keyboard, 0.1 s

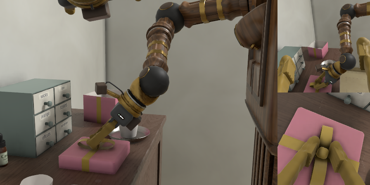R -105 267 703, -68 73 6, 9 0 100, 16. L -60 -54 510, 3 6 100, 98 -20 -2, 100. Camera 318, 0 20 98, 100 -1 0

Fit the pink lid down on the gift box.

R> r13 x8
